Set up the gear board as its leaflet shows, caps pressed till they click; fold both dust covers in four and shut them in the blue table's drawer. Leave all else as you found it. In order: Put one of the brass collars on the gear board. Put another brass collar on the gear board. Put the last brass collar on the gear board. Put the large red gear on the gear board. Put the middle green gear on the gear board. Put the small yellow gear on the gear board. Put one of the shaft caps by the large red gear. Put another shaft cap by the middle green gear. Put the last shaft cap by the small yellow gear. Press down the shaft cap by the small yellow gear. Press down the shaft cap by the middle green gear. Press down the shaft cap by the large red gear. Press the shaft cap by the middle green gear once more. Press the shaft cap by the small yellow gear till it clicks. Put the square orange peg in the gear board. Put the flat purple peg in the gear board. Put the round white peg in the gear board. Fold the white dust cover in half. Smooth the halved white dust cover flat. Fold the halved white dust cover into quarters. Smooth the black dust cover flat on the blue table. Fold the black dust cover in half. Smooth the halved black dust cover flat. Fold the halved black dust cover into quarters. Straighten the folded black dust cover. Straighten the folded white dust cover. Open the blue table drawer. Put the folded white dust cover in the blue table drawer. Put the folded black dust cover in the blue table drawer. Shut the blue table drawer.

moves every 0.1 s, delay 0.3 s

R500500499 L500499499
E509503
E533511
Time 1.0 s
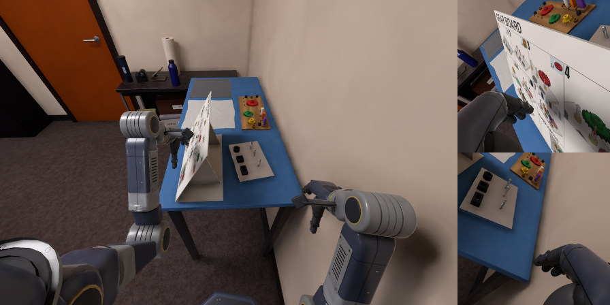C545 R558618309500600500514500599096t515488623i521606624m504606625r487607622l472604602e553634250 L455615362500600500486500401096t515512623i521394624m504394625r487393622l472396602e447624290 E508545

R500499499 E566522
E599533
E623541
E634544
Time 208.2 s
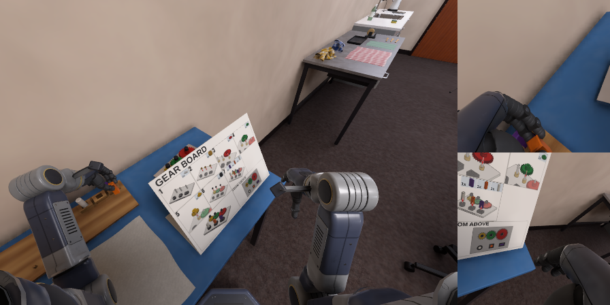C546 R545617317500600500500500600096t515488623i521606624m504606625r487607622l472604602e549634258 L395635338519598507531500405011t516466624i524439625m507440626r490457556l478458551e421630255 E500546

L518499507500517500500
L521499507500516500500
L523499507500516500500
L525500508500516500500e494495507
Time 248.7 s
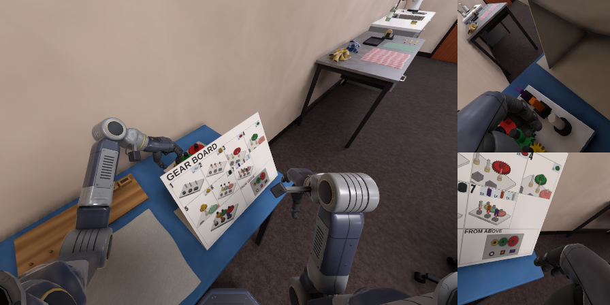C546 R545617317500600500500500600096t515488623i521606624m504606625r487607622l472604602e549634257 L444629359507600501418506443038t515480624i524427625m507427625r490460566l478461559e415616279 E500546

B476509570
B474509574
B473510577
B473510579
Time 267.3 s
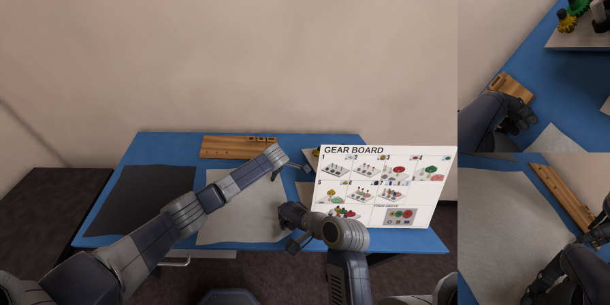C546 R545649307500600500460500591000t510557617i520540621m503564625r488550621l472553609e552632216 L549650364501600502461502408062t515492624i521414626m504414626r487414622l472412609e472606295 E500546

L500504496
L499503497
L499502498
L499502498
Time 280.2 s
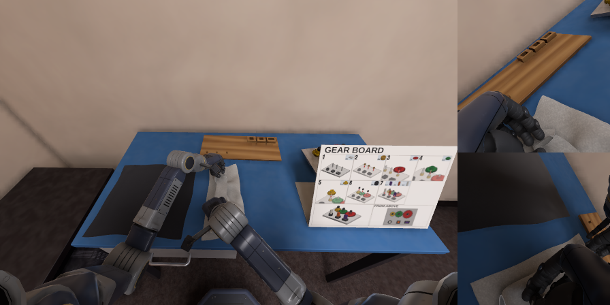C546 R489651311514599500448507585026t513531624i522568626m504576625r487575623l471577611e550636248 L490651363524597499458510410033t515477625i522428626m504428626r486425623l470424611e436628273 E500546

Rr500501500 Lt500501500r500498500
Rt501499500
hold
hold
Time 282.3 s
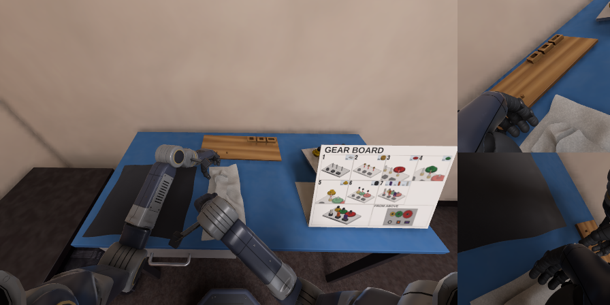C546 R482642311514599500448507585057t515511625i521583625m504583625r487583622l473585609e543634256 L481641363524597500458510410057t515490624i521417625m504417625r487416622l472415609e433627274 E500546

R495486497 L489487499
R498490498 L493491499
R499495499 L497495499
R500498499
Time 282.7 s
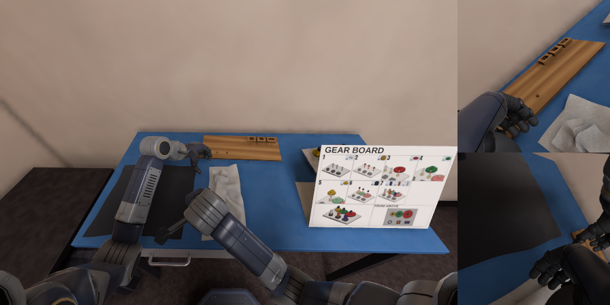C546 R478634310514599500448507585057t515511625i521583625m504583625r487583622l473585609e538632262 L474634363524597500458510410057t515490624i521417625m504417625r487416622l472415609e431625276 E500546

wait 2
Li500499500
Lt500505501i499493501m500510497r500506499l500501500
Lt500513501i497485501m501529481r501527488l503517499
Lt500519499i495483499m502535462r502538469l506540485
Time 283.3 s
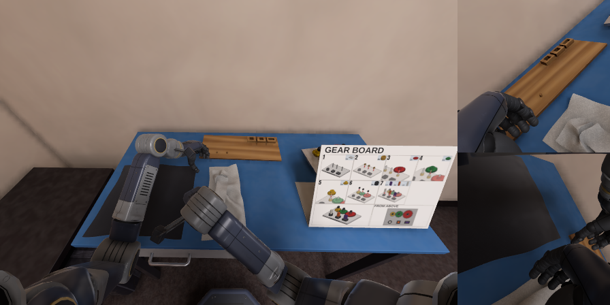C546 R477633310514599500448507585057t515511625i521583625m504583625r487583622l473585609e537631262 L472633363524597499458510410058t515490624i521417625m504417625r487416622l472415609e430625276 E500546

Lt500516498i495486497m502525460r502533455l506542464
Lr502515460l503525457
Li499497499r501503478l500506469
Lm500500495l500500489
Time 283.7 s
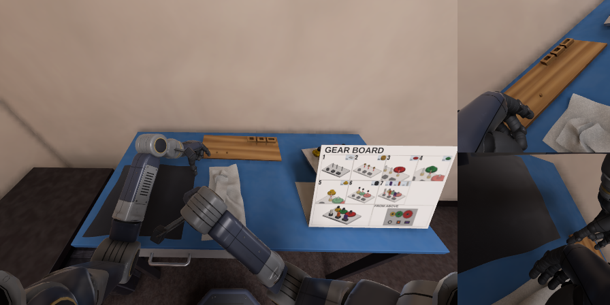C546 R477633310514599500448507585057t515511625i521583625m504583625r487583622l473585609e537631262 L472633363524597499458510410067t515508624i516398625m506455588r489457589l478456591e430625276 E500546

Lm500499495r500500498l501500498
Rt500499500i500501500m500499500 Lr500500499l501499498
Rt500494501i499507501m500488496r500494498l500499500 Lm500500499
Rt500486500i497515500m501470480r501473488l502483499 Ll500499498
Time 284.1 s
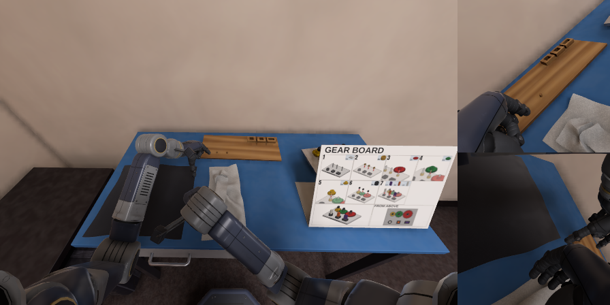C546 R477633310514599500448507585057t515511625i521583625m504583625r487583622l473585609e537631262 L473633363524597500458510410071t515512623i515395624m506457575r490460567l479462562e430625276 E500546

Rt500482499i495519499m502465462r502461468l506460485
Rt500484498i495514498m502476460r503467456l506458464
Ri497507498r501486461l503475458
Rr501497479l501494472
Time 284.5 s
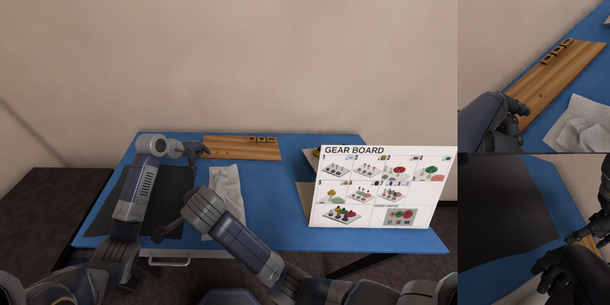C546 R477633310514599500448507585063t515497625i518598625m505552603r488554606l476563606e537631262 L473633363524597499458510410071t515512623i515395624m506456574r490460566l479461560e430625276 E500546

Rm500500495l500501486
Rm500501496r500500498
R501500499t500508501i500492500r500501498 Lt500488501i500508501
R502500499t500516501i500489500m500500499 L502500499t500484501i500511501
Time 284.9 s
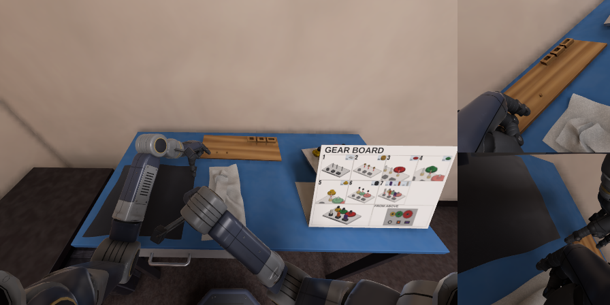C546 R477633310514599500448507585069t515488623i515601625m506543577r490540568l478538563e537631262 L473633363524597499458510410071t515512623i515395624m506456574r490460566l479461560e430625276 E500546

R504501499500501501500t500514501i500489500 L505501500500499501500t500486501i500513501
R506503499500503501500t500512500i500489500 L507502501500498502500t500488500i500513500
R507505500500504501500t500512500i500488500 L510503501500497503500t500487500i500513500
R509506500500504502500t500512500i500489500 L512505501500496504500t500488500i500512500
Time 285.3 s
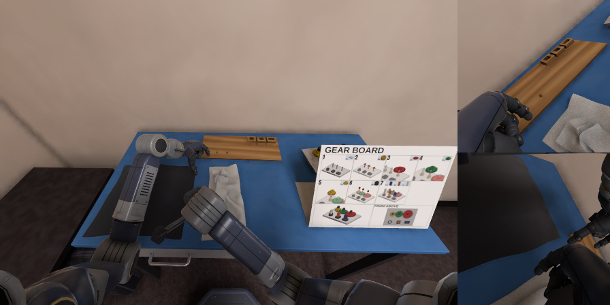C546 R478633310513599500448507585050t515502624i515590625m506544574r490541566l478539560e538631262 L473634363523597500459510410051t515497624i515407625m506456574r490460566l479461560e431625276 E500546

R511507499501505503500t500506500i500496500l501500499 L514506502500495505500t500497500i500504500
R512508499501507503500t501518497i502483497m500500497r500500498l501500498 L517507502500494505500t501489499i501512499m500500497r500499498l500500498
R513509500500507503500t500502500i500498500m500500499r500499500l500500499 L518507502500494505500t500502500i500501500m501500500r499500500l501500500
R513509500500507503500t500505499i500494499 L517507503500494505500t501491499i501511499m500500499r500500499l500500499e505496509
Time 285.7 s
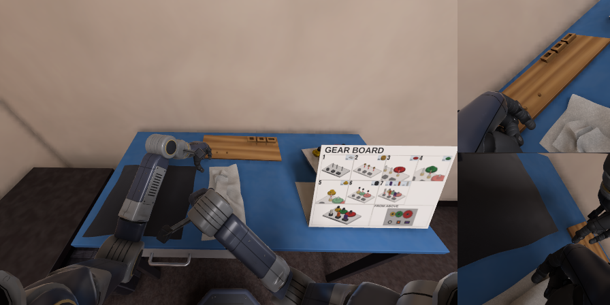C546 R481636310511599499454505588031t515515625i515578626m506544574r490541566l479539560e541633258 L478636364518598500463507407031t515484625i515421625m506456574r490460566l479461560e433625277 E500546

R513509499501507503500t500494501i499507501m500500502r500500501l500500501 L517508503499494506500t500502500i500498500m500500501r500500501l500500501
R513509499501507503500 L518508503499495506500
R513508500501507503500 L517507503500495505500m500500501
R512508500501506503500 L515506502500495504500
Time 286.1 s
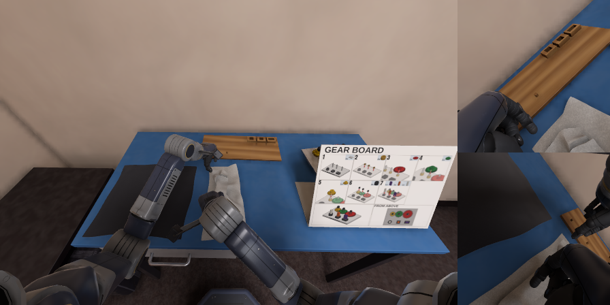C546 R487640310506600499464503593021t515521624i515571625m506543574r490540566l478539559e546635252 L485640366510600500472503404021t516479624i516429625m506456573r490460565l479461559e435623281 E500546

R509507499501505502500 L513505501500496504500
R507505499500504502500 L510504501500497503500
R505503499500503501500 L507503501500497502500
R503502499 L504502500500498502500
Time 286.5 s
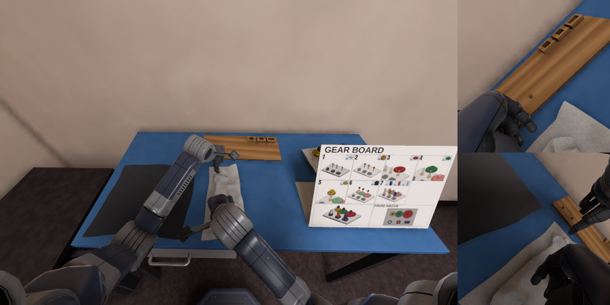C546 R491644310502600500472501596027t515518624i515576625m506544574r490540566l479539560e550636246 L491643368503600500478501402027t515482624i515425625m506457574r490460566l478461560e439621284 E500546

R502501499 L502500499
hold
R500500499
hold
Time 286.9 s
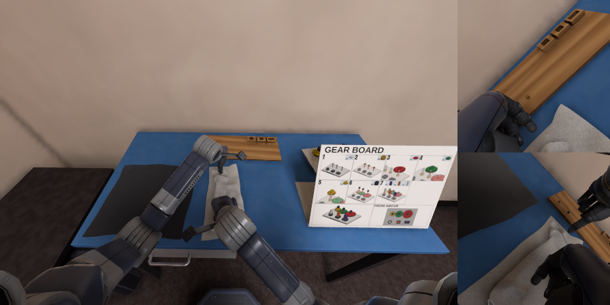C546 R493645310501600500475501597027t515518624i515576625m506544574r490540566l479539560e551636245 L493644368500600500481500402027t515482624i515425625m506457574r490460566l478461560e441621286 E500546

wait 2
R500500499500501501500 L500500499500502500500t500495500i500503500
L500500499500505500500i500504500
R500500500 L500500499500509500500
L501500500500512500500t500497500
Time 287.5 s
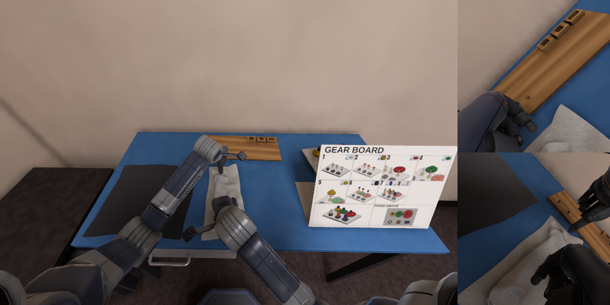C546 R493645310500600500475500597027t515518624i515576625m506544574r490540566l479539560e551636244 L493644368500600500480500402025t515481624i515425625m506457574r490460566l478461560e441621286 E500546

R501500500500501500500 L500499500500515500500t500490498i500509499m500500498r500500498l500500498
R501501500 L500500499500516500500t500498500i500501500m499500500r500501500l501500500
R500502501501502500500 L500500500500516500500t500492499i500508499m500500499r500500499l501500499
R500502501 L501500500500516500500t499506501i499496501m500500501r500500501l500500501
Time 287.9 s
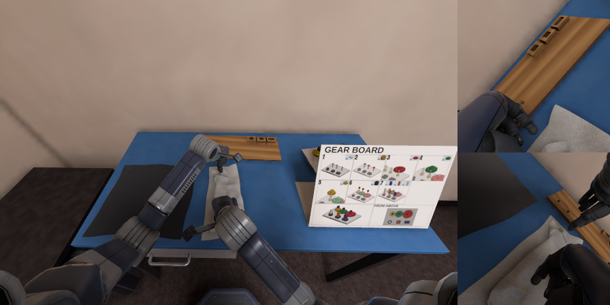C546 R493645311500600499476500597027t515518624i515576625m506544574r490540566l479539560e551636244 L493644368500600500463500407016t515474624i516430625m506457574r490460566l478461559e439620286 E500546

R500502501500502500500 L501501499500516499500
R501502501500502500500 L500501499500516499500t500506501
R501502502501502500500 L500501500500516500500i500499500
R501503502501503500500 L501501499501516500500
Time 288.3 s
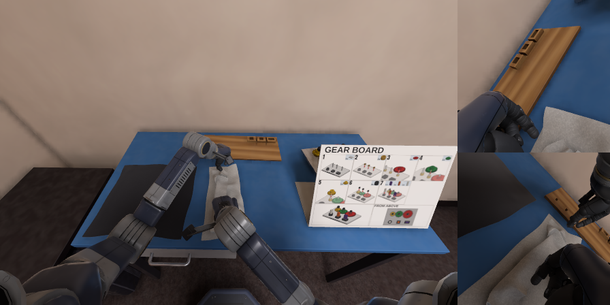C546 R493647312500600500479500598027t515518624i515576625m506544574r490540566l479539560e551636244 L494645368500600500441500419017t515475624i515430625m506457574r490460566l478461560e437619287 E500546

R501503502500503500500 L501502499500515500500
R500503502500503500500 L501502499500515500500
R501503502501503500500 L501502499500516500500
R501503502501503500500 L501502499500516500500
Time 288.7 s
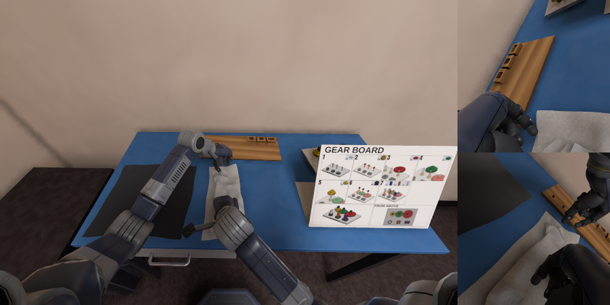C546 R493648313500600500483500598027t515518624i515576625m506544574r490540566l479539560e551636244 L494645369500600500424500435019t515477625i515429625m506457574r490460566l478461560e436617290 E500546

R501503501501503500500 L501502499500516500500
R500502501 L501502499500516500500
R500502501500502501500 L501502499500516500500
R501502502500502501500 L501503499500516499500e501488511
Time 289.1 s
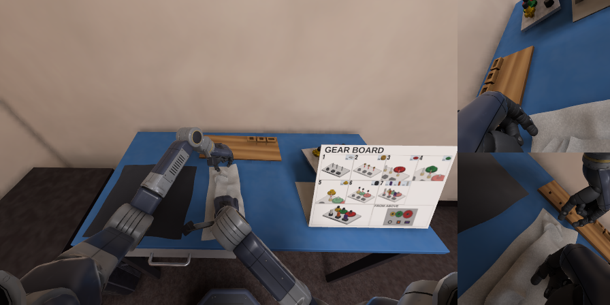C546 R494649314500600502487498599027t515518624i515576625m506544574r490540566l479539560e552636244 L494647369500600500410500456019t515477625i515429625m506457574r490460566l478461560e436613293 E500546

R501501501500502500500 L501504499500516499500
R501501500 L501504499500515499500
R500501500501501500500 L502504499500515499500
L501505498500514499500
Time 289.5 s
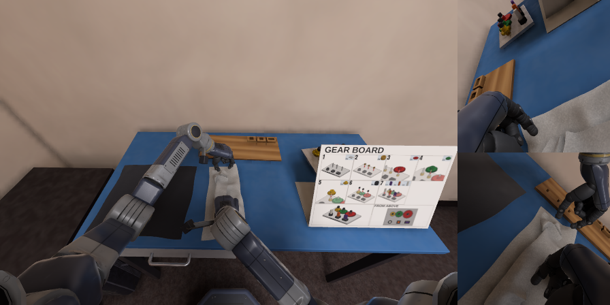C546 R494650315499600502490498600027t515518624i515576625m506544574r490540566l479539560e551636244 L494648369500600500402500479019t515477625i515429625m506457574r490460566l478461560e437609297 E500546

L501504499501510498500
L500502499501506499500
R500500499 L500500499500503500500
hold
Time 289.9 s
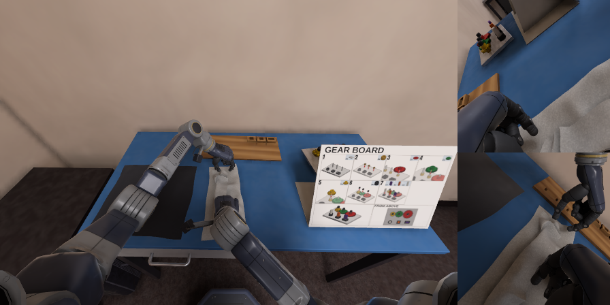C546 R494651315499600502491498600027t515518624i515576625m506544574r490540566l479539560e551636244 L495651369503600500400503499019t515477625i515429625m506457574r490460566l478461560e440605301 E500546

hold
hold
R501500499 L500501499
R501502499 L500502499
R500504500 L500504498
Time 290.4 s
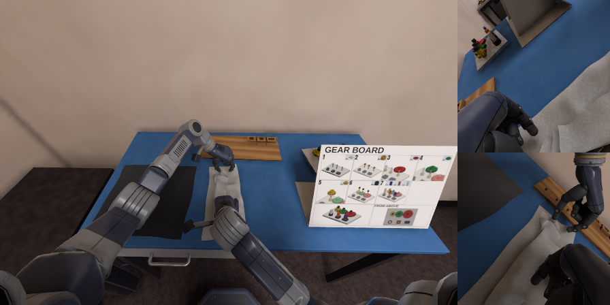C546 R494651315499600502491498600027t515518624i515576625m506544574r490540566l479539560e552636244 L495651369503600500400503502019t515477625i515429625m506457574r490460566l478461560e440604301 E500546

R500505500 L500505498
R501506499 L499506499
R501506499500501500500 L500506499
R501505499 L500504498
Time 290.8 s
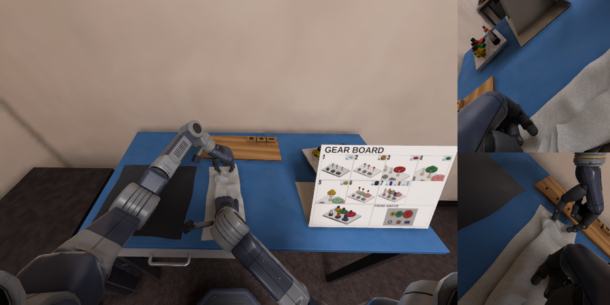C546 R494653315499600502491498600027t515518624i515576625m506544574r490540566l479539560e552636244 L495653368503600500400503502019t515477625i515429625m506457574r490460566l478461560e440604301 E500546

R500503499 L500502498
hold
hold
hold
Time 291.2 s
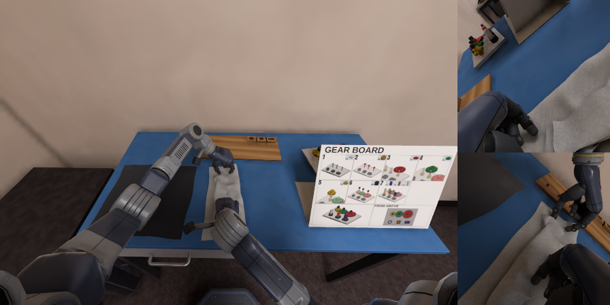C546 R494655315500600502492498600027t515518624i515576625m506544574r490540566l479539560e553636243 L495655368503600500400503502019t515477625i515429625m506457574r490460566l478461560e441605301 E500546

Rt500506500i500495500 L500500499t500494500i500505500
R499500499
R498500499t500506500i500495500 Lt500494500i500505500
R498499499t500504500i500495500 Lt500495500i500505500
R499499499t500504500i500495500 Lt500495500i500505500
R499500499t500504500i500495500 Lt500495500i500506500
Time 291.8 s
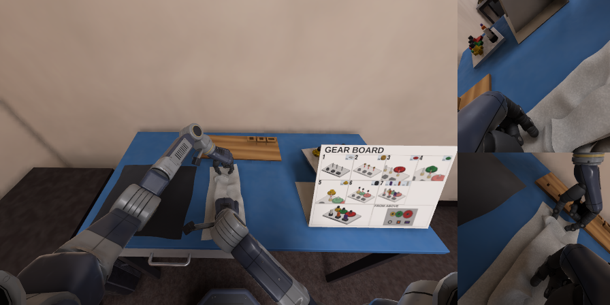C546 R494655315500600502492498600020t515522624i515572625m506544574r490540566l479539560e552636243 L495655368503600500400503502012t515472625i515433625m506457574r490460566l478461560e441605301 E500546

Rt500504500i500495500 Lt500494500i501506500
Rt500504500i500495500 Lt500494500i501506500
Rt500505500i500495500 Lt500494500i501506500
Ri500494500 Lt500494500i501506500
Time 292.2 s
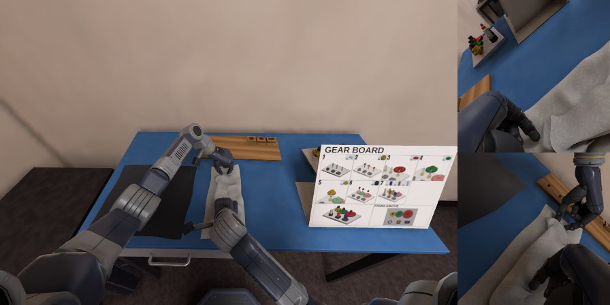C546 R493655315500600502492498600013t515527624i515566626m506544574r490540566l479539560e552636243 L495655368503600500400503502003t515467625i515440626m506457574r490460566l478461560e441605301 E500546

Rt500505500i501494500 Lt500493499i501506499
Rt500505500i501494500 Lt500493499i501507498
Rt500505500i501494500 Lt500494499
Rt500505500i501494500
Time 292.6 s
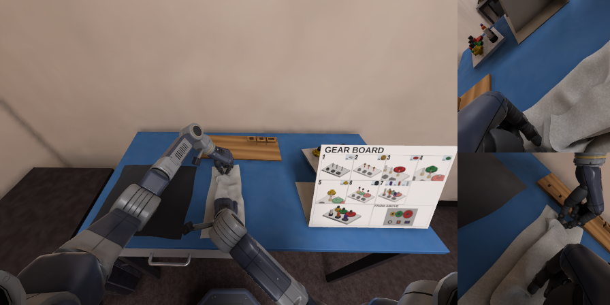C546 R493655315500600502492498600004t515532625i516559626m506544574r490540566l479539560e552636243 L495655368503600500400503502000t515460625i517446626m506457574r490460566l478461560e441605301 E500546

Rt500505500i501493499 Lt500494499
Rt500506500i501493498
Rt499508499i500497499
Rt500506499i500496499
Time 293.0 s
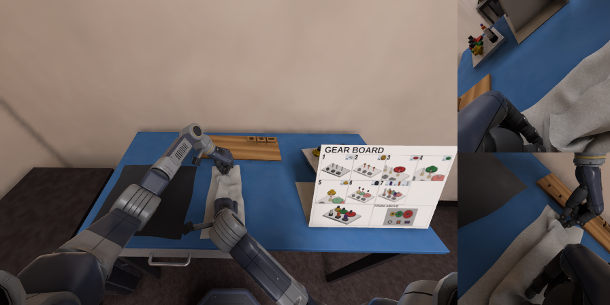C546 R493655315499600502492498600000t516537625i517554626m506544574r490540566l479539560e552636243 L495655368503600500400503502000t515458625i517447626m506457574r490460566l478461560e441605301 E500546

Rt500509497i501490497m500500499r500500499l500500499 Lt501491497
Rt501513495i502485495m500500497r500500497l501500497 Lt501486496i501509497m500500498r500500498l501500498
Rt502516494i503484494 Lt502483494i502513495m500500497r500500497
Rm500500497r500500497l501501497 Li502514495m500500497r500500497l501499497
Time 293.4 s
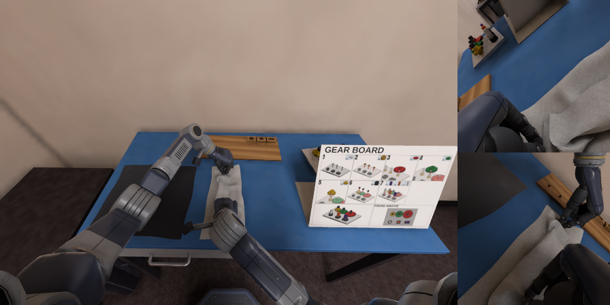C546 R493655315499600502492498600000t515539626i516554626m506544574r490540566l479539560e552636243 L495655368503600500400503502000t514458626i517447626m506457574r490460566l478461560e441605301 E500546

Rm500500497r500500497l501501497 Lm500500497r500500497
R500499499m500500497r500500497 Lm500500497r500500497l501500497
R499498499m500500497r500500497l500500498 L500497499m500500497r500500497l500500498
R499496499m500500497r500500497l500500498 L499495499m500500497r500500497l500500498
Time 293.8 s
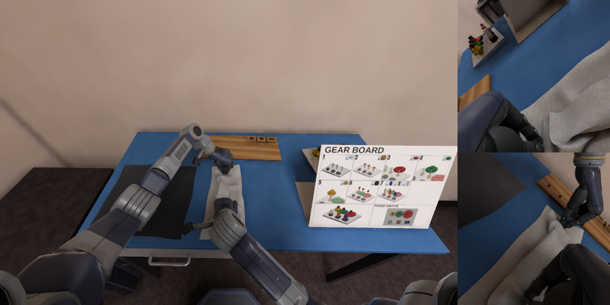C546 R493655315499600502492498600000t516538625i517553626m506544571r490540562l479539556e552636243 L495655368503600500400503502000t514455625i516446626m506456571r490460563l479460557e441605301 E500546

R498493499m500500497l500500498 L498492499m500500497r500499497l500500498
R497490499m500500497r500501498l500501498 L497491499m500500497l500499498
R497490499m500500497 L497490499m500500497r500499498l500499498
R498491499m500501498l500501499 L498491499m500499497
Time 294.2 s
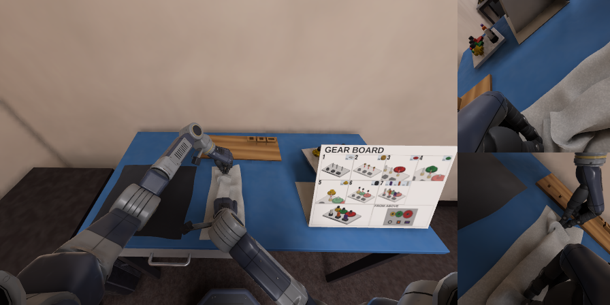C546 R493654315500600502492498600000t516538625i517553626m506544567r490540559l479540553e551636244 L494654368503600500400503502000t514455625i516446626m506456567r490460559l479460554e440605301 E500546

R498492499r499501499l500501499 L498492499r499499499l500499499
R498494499m500501499 L498493498t501502499i500503499m500500502r499499501l500500501
Rr499501499 Lm500501506r500500504l501501504
R500498499r500502499 Lt502498499i501504499m500501507r500501506l501502505
